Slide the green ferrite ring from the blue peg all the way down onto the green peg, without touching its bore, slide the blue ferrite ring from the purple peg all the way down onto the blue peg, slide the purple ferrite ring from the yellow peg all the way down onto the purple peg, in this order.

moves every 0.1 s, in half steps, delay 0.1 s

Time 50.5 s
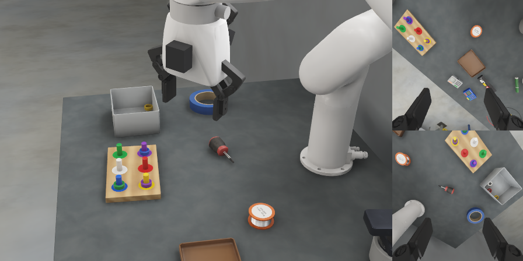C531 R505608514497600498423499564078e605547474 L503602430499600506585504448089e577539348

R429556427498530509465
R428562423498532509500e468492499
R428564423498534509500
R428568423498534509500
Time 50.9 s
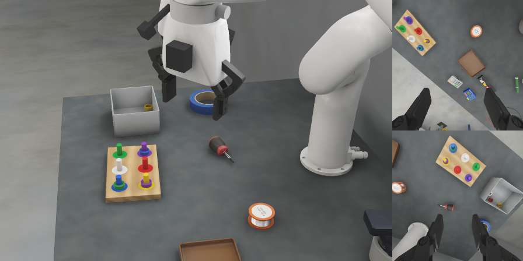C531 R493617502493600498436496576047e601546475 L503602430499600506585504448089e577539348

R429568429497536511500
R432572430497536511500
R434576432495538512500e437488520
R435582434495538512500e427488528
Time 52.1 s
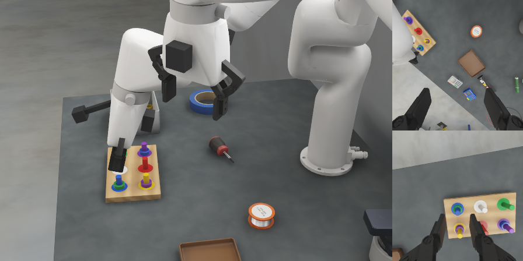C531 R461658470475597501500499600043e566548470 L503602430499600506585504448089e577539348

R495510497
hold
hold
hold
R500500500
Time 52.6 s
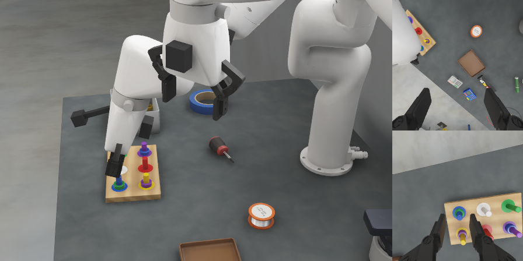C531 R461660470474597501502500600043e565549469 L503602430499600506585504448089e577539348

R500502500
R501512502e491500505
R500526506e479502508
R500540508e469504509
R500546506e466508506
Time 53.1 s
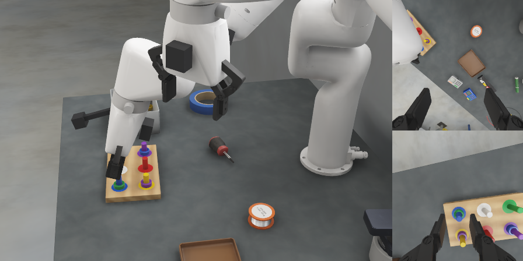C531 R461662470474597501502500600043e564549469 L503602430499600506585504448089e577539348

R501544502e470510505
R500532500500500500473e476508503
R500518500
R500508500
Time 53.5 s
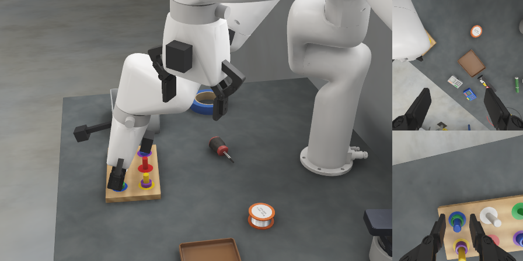C531 R461670471475597501501500600043e557551470 L503602430499600506585504448089e577539348

hold
hold
hold
hold
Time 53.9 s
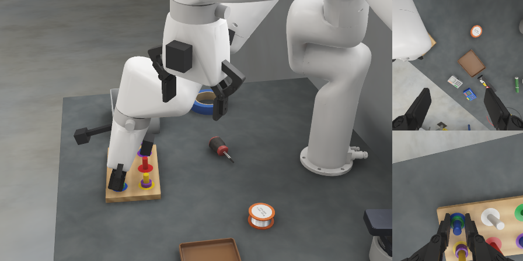C531 R461671471474597501502500600024e557551470 L503602430499600506585504448089e577539348

hold
hold
R500496500500500500490
R500492500
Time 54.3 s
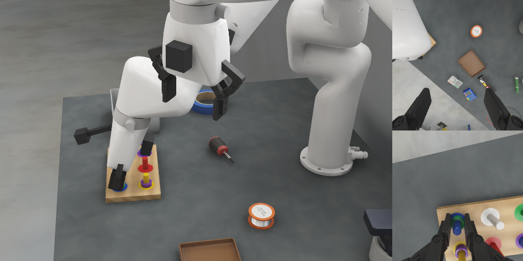C531 R461671471474597501502500600024e557551470 L503602430499600506585504448089e577539348

R499486498
R500480500
R500474500
R499472502
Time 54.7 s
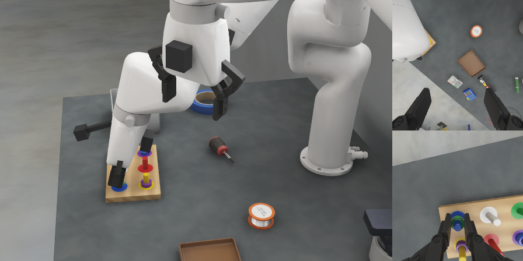C531 R461667471474597501502500600024e559549471 L503602430499600506585504448089e577539348

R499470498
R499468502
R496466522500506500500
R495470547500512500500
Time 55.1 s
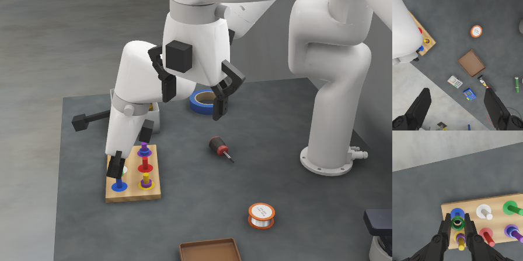C531 R461661472474597501502500600024e563547473 L503602430499600506585504448089e577539348

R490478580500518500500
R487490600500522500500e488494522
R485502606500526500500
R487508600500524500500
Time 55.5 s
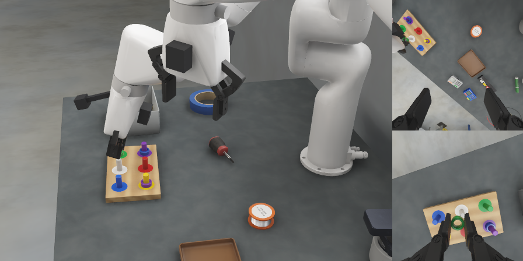C531 R458659489474597504517500599017e561546477 L503602430499600506585504448089e577539347

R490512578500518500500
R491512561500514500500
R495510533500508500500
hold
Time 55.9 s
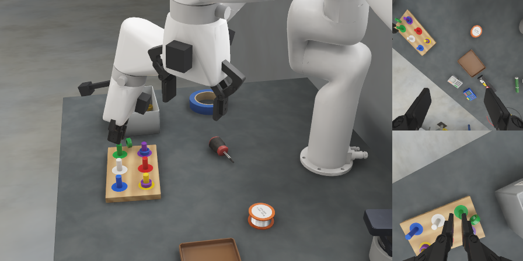C531 R457661502475597507526500596014e557548477 L503602430499600506585504448089e577539348

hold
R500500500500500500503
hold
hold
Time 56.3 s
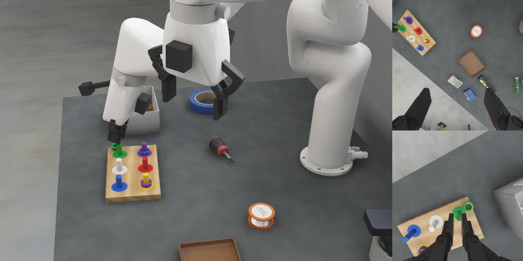C531 R457661502475597507527500596014e557548477 L503602430499600506585504448089e577539348

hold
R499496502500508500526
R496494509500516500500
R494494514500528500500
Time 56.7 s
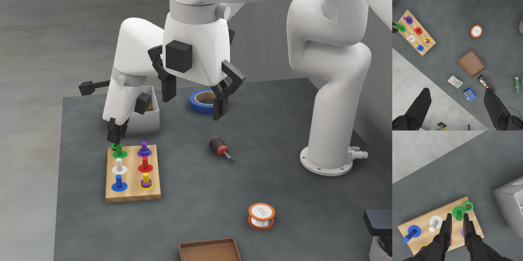C531 R457661502476597508531500595028e557548476 L503602430499600506585504448089e577539348

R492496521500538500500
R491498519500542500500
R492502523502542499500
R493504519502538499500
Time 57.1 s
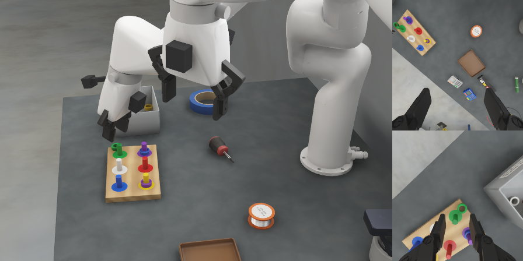C531 R455660506479597514555500584043e555552470 L503602430499600506585504448089e577539348

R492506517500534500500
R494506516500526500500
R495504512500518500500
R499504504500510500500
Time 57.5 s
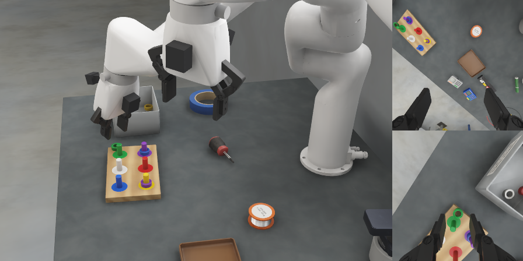C531 R454661509482597517569500573043e553555467 L503602430499600506585504448089e577539348

R499502502
hold
hold
hold
hold
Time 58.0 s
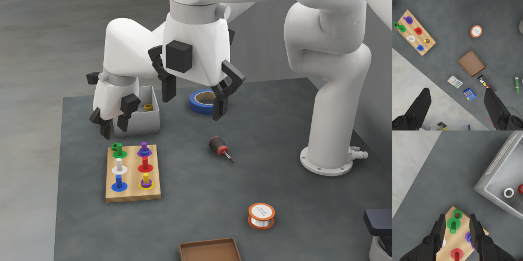C531 R454662510482597518571500571043e552556466 L503602430499600506585504448089e577539348

R500512500
R500524500
R501538502
R499538502
R500534500
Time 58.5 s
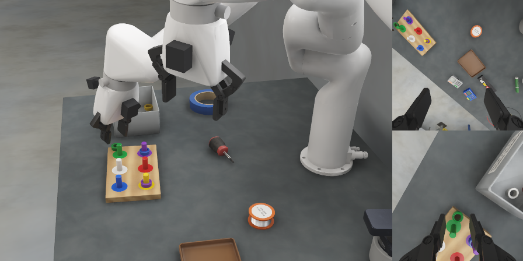C531 R454666510482597518571500571043e549558465 L503602430499600506585504448089e577539348

R499526498501500502473
R500516500
hold
hold
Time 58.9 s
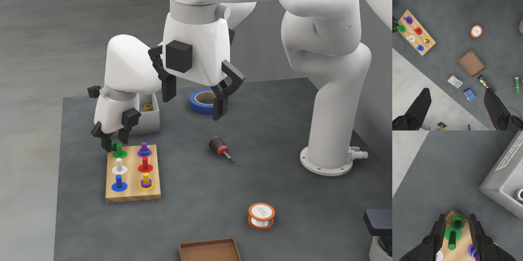C531 R454671510482597518571500571043e547560465 L503602430499600506585504448089e577539348

hold
hold
R500500500
hold
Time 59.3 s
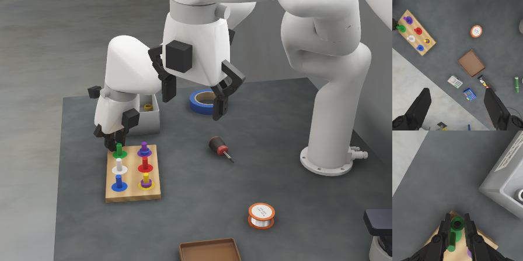C531 R454671510481597518571500571024e547560465 L503602430499600506585504448089e577539348

hold
R500500500500500500490
hold
hold
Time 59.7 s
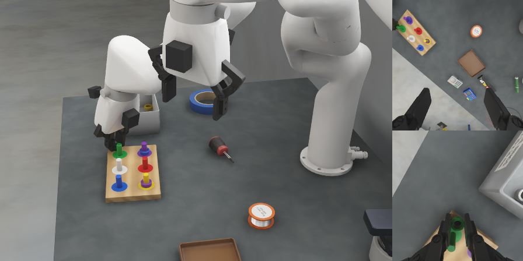C531 R454671510481597518571500571024e547560465 L503602430499600506585504448089e577539348

R500494500
R500484500e508490506
R500472500e512486507
R500464500e516484506
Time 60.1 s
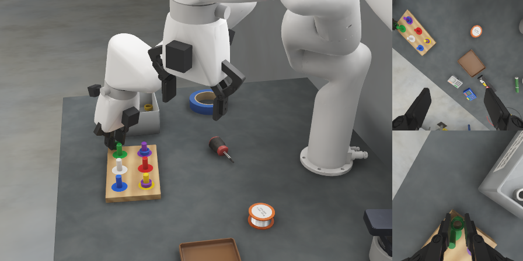C531 R454669510481597518571500571024e548559465 L503602430499600506585504448089e577539348

R500462500e518486503
R499462498e518486503
R504472491e518490499
R509482481e520492496
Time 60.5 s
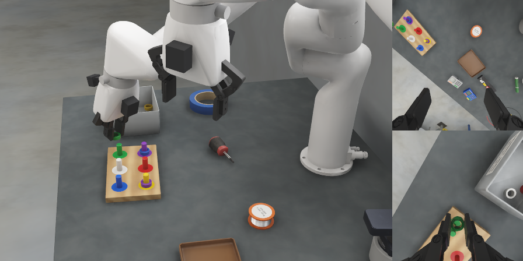C531 R454662509481597518571501571024e552556466 L503602430499600506585504448089e577539348

R515496473e521496492
R514502471e516498491
R512506478e510500493
R506506486e505500494
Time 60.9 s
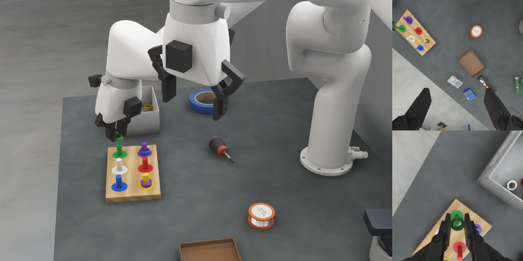C531 R456661504481597518571500571024e555555465 L503602430499600506585504448089e577539348

Re501502498
hold
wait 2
R500502500
R500508500
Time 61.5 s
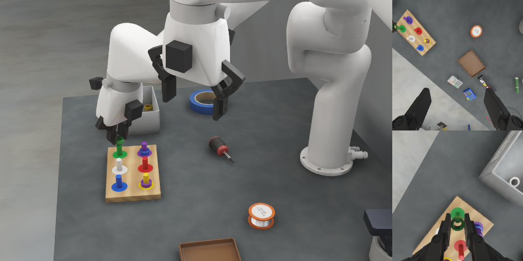C531 R457662503481597518571500571024e556555464 L503602430499600506585504448089e577539348

R500514500
R500518500
R500522500
R500524500
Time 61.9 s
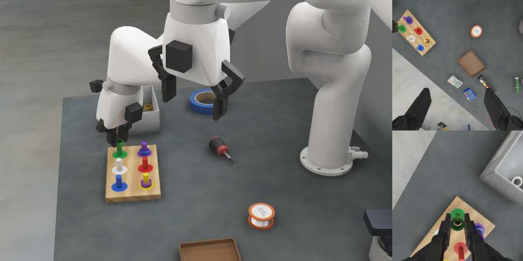C531 R457664503482597518571500571024e555556464 L503602430499600506585504448089e577539348

R500526500
R500524500
R500520500
R500514500500500500519
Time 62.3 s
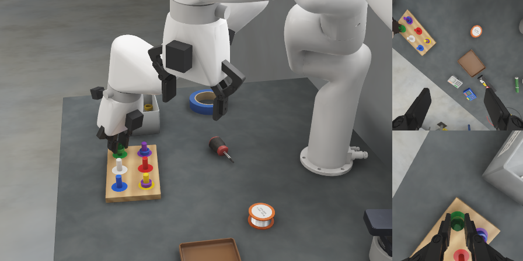C531 R457670503482597518571500571024e552558463 L503602430499600506585504448089e577539348

R500508500
R499504498
hold
hold
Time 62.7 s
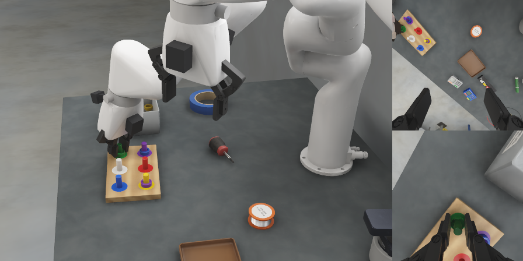C531 R457671503482597518571500571028e551559463 L503602430499600506585504448089e577539348

hold
hold
hold
R500488500
R500474500
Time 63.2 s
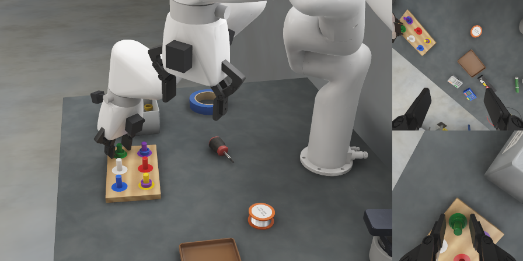C531 R457671503482597518571500571043e551559463 L503602430499600506585504448089e577539348

R500454500
R502446501
R511452501500494500500
R521470502500486500500
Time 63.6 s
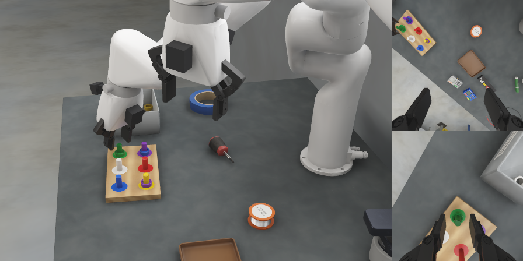C531 R457664503481597518571500571043e555556464 L503602430499600506585504448089e577539348

R537486504500476500500e533464536
R543492506500468500500e535460548
R548502507501466498500e534462551
R545508505499468498500e528470546
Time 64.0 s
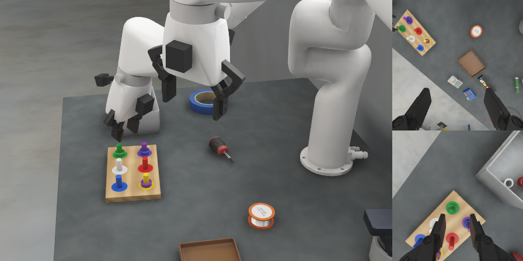C531 R463659504479596515560501580043e562549470 L503602430499600506585504448089e577539348

R537510506500474500500e519478538
R528510504500480500500
R516508499500488500500
R509506502500494500500
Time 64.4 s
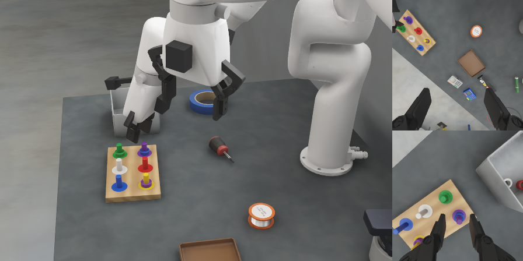C531 R470661505477597511545500590043e567544478 L503602430499600506585504448089e577539348

hold
R500502500
hold
hold
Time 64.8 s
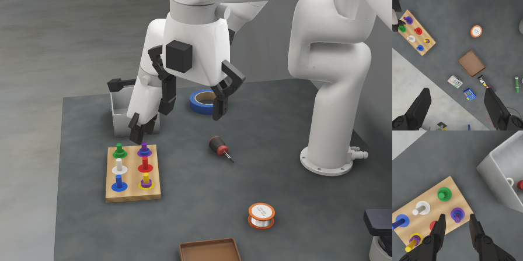C531 R471662505476597511542500591043e567544479 L503602430499600506585504448089e577539348

hold
R500512500
R500524500
R502536499
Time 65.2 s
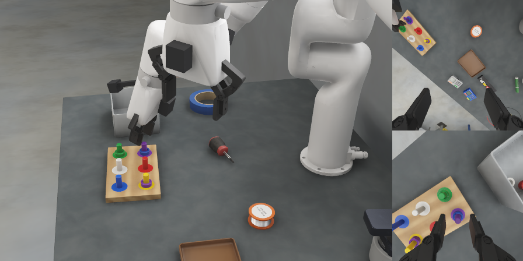C531 R471663505476597511542500591043e566544479 L503602430499600506585504448089e577539348

R500538500
R500534500
R500526500500500500474
R500514500
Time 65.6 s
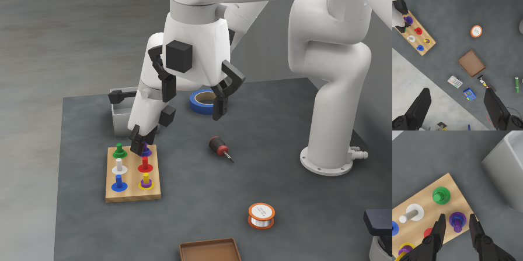C531 R471670505477597511542500591043e561546477 L503602430499600506585504448089e577539348

hold
R500502500
hold
hold
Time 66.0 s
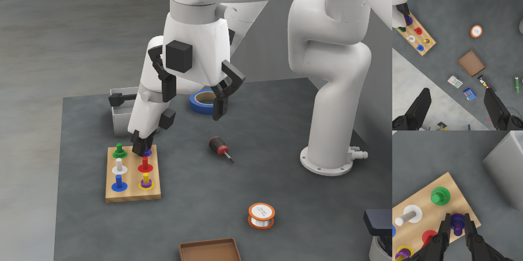C531 R471671505477597511542500591024e559547477 L503602430499600506585504448089e577539348

hold
hold
R500498500500500500490
R500492500
R500484500
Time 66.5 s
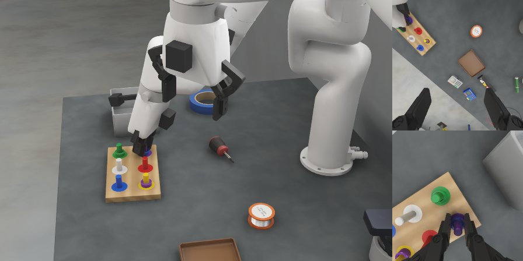C531 R471671505477597511542500591024e559547477 L503602430499600506585504448089e577539348

R500478500
R500474500
R498472501
R498468501
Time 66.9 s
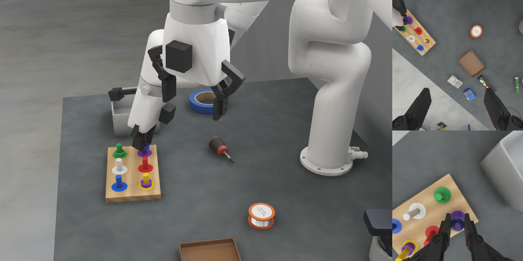C531 R471667505476597511542500591024e562546478 L503602430499600506585504448089e577539348

R499468496
R493466477500494500500
R485470450500488500500
R473478416500480500500
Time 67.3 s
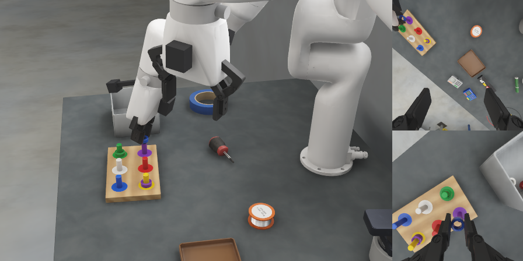C531 R471660502476597510540500592024e567544479 L503602430499600506585504448089e577539348

R467490395502476499500
R464502385500474500500
R467508395500476500500
R475514416500482500500
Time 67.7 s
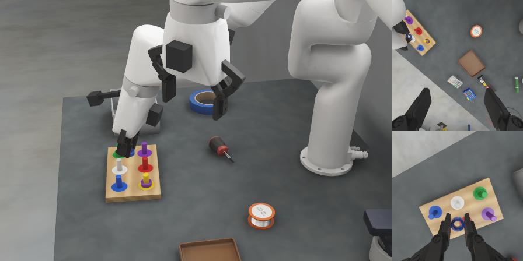C531 R463659481475597507524500597024e566547472 L503602430499600506585504448089e577539348

R481514435500486500500e483514484
R488514460498492501500e484506496
R492506481498494501500e487500506
R498504492e495500506
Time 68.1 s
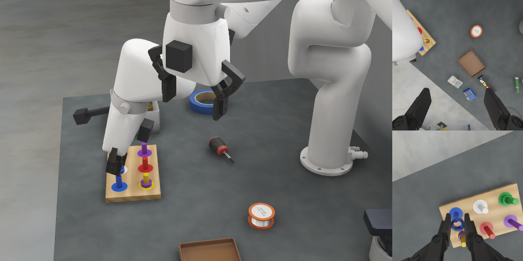C531 R461662471475597505517500598024e564549470 L503602430499600506585504448089e577539348

hold
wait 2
R500504500
R500508500
R500514500
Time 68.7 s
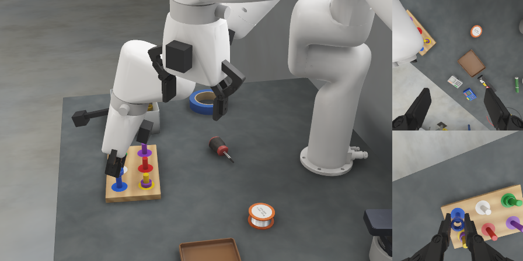C531 R460662471475597504516500599024e563549470 L503602430499600506585504448089e577539348

R500518500e488502501
R500522500e485504504
R500524500e483504505
R502526499e484506501
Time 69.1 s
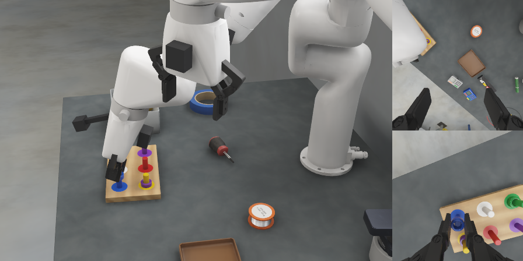C531 R460666471475597504516500599024e560550470 L503602430499600506585504448089e577539348

R501526502e484506501
R500520500e487506500
R500514500501500502519e491504498
R499508498
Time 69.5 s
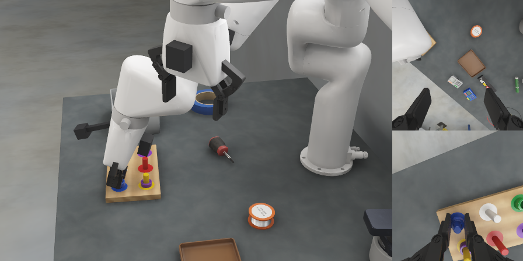C531 R460670471475597504516500599024e558551470 L503602430499600506585504448089e577539347

R502504499500500500500
R498500501
hold
hold
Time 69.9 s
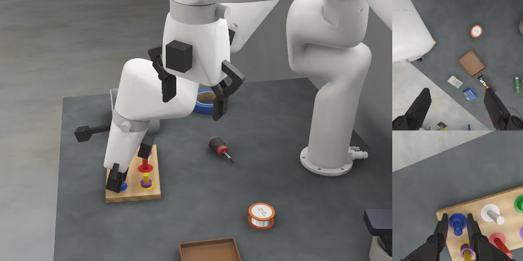C531 R460671471474597504516500599038e557551470 L503602430499600506585504448089e577539348

hold
hold
R500488500
R500472500
R500452500
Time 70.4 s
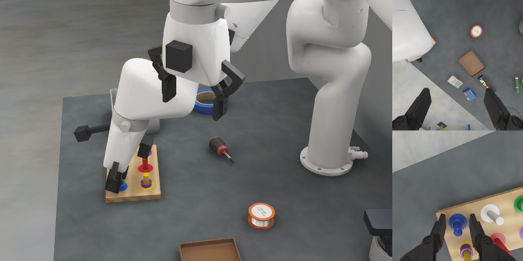C531 R460671471475597504516500599043e557551470 L503602430499600506585504448089e577539348

R504444501
R515452502
R531470506
R550488506
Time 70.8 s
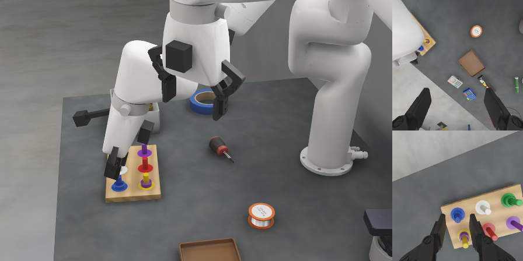C531 R461661471474596504516500599043e563547474 L503602430499600506585504448089e577539348

R557498508500498500500
R556508507
R546514507
R530512504e508492521
